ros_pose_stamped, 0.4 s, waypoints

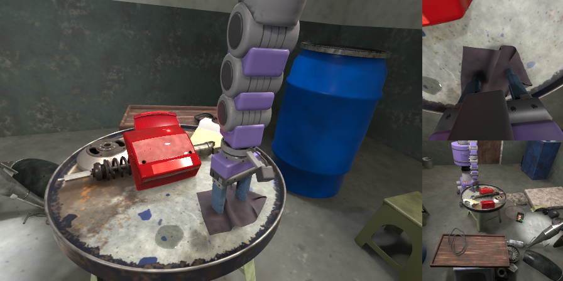R 534 23 514, 0 0 -100, 16 -99 0, 61. Base. Camera 213 280 870, 76 -46 -46, -48 -87 8
pose: {position: {x: 0.5343, y: 0.0225, z: 0.5139}, orientation: {x: 0.997, y: 0.082, z: 0.002, w: 0.002}}
gripper: {position: 0.0606}
base: {forward: 0.0000, left: 0.0000, turn_left: 0.000}

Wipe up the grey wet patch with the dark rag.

pose: {position: {x: 0.5347, y: 0.0220, z: 0.5134}, orientation: {x: 0.997, y: 0.082, z: 0.002, w: -0.002}}
gripper: {position: 0.0706}
